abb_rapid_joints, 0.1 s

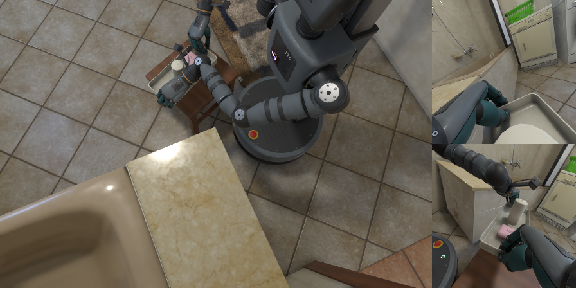R joints 90 115 -122 120 126 -36 -48, 259 -291 520, -7 37 -93, 89 45 11, 0, tips 16 40 124, 21 52 125, 5 52 125, -13 52 121, -26 50 109. L joints 58 -15 -90 68 -1 -90 114, 500 -157 522, 43 -15 -89, -85 -40 -34, 0, tips 15 -41 124, 21 -53 126, 5 -52 125, -13 -51 122, -28 -53 109. Torso joints 376. Camera 508 394 1576, -11 -27 -96, -92 40 0
T_ROB_R: MoveAbsJ [90.3,115.3,-121.6,120.2,126.3,-36.4,-48.4], vmax, fine, tool0;
T_ROB_R: g_MoveTo 0.0;
T_ROB_R: Set_thumb [15.8,40.2,123.9];
T_ROB_R: Set_index [21.5,51.9,125.1];
T_ROB_R: Set_middle [5.1,51.5,125.2];
T_ROB_R: Set_ring [-12.6,51.7,121.0];
T_ROB_R: Set_little [-26.0,50.4,109.4];
T_ROB_L: MoveAbsJ [58.3,-14.8,-89.6,68.2,-1.1,-89.8,114.4], vmax, fine, tool0;
T_ROB_L: g_MoveTo 0.0;
T_ROB_L: Set_thumb [15.3,-41.2,123.7];
T_ROB_L: Set_index [21.1,-53.3,125.5];
T_ROB_L: Set_middle [4.9,-52.4,125.2];
T_ROB_L: Set_ring [-12.7,-51.2,121.9];
T_ROB_L: Set_little [-27.6,-53.4,109.4];
Set_torso [376.5];

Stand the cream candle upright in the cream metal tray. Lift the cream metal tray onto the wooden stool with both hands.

T_ROB_R: MoveAbsJ [89.7,115.4,-120.7,120.6,126.3,-36.2,-47.6], vmax, fine, tool0;
T_ROB_R: g_MoveTo 0.1;
T_ROB_R: Set_thumb [22.2,79.4,100.8];
T_ROB_R: Set_index [18.9,31.1,114.2];
T_ROB_R: Set_middle [5.1,41.4,119.3];
T_ROB_R: Set_ring [-11.9,48.7,120.2];
T_ROB_R: Set_little [-25.4,47.1,108.6];
T_ROB_L: MoveAbsJ [58.6,-15.2,-89.5,68.0,-0.7,-90.3,114.6], vmax, fine, tool0;
T_ROB_L: Set_thumb [19.5,-78.2,101.7];
T_ROB_L: Set_index [18.8,-30.9,114.1];
T_ROB_L: Set_middle [4.7,-43.4,121.0];
T_ROB_L: Set_ring [-11.0,-42.3,117.3];
T_ROB_L: Set_little [-25.7,-49.5,108.5];
Set_torso [371.5];
